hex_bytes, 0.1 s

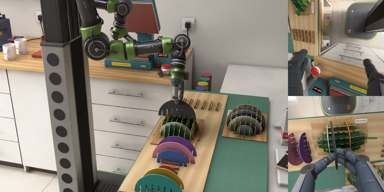R 131 674 1493, 2 100 7, 29 -8 96, 0, tips 0 -7 144, 12 7 146, -12 7 146. L -101 599 1926, 29 95 -9, -91 31 28, 126, tips 0 75 145, 12 -74 147, -12 -74 147. Base. Camera 859, -1 40 92, 100 2 0

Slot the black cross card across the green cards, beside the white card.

7FD7F08257AF80E801FFF800800800800800800800800800800800800800800800000800800800800800800800800800800800800
